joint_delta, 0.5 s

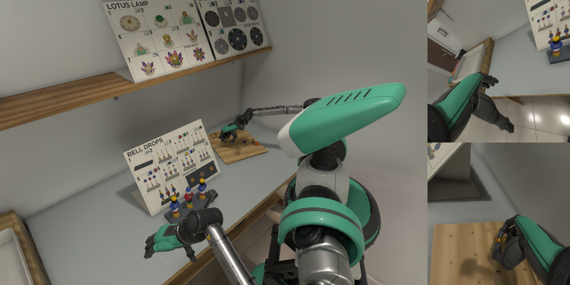R joints 78 94 -86 93 93 -36 -6, 485 -527 53, 1 -1 -100, 100 6 1, 2, tips 18 34 106, 19 58 108, 6 44 64, -10 41 57, -22 41 52. L joints 51 98 -26 136 81 -71 45, 415 299 231, -1 0 -100, -100 0 1, 96, tips 15 12 123, 21 -106 124, 4 -106 125, -13 -107 122, -28 -104 102. Torso joints 222. Base. Camera 180 654 883, 26 -78 -56, -95 -31 0

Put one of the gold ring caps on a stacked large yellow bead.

R508594557726474439541498t500505498i501495497m500501498r500502498l500501499 L500499500500499500500500 B500500500
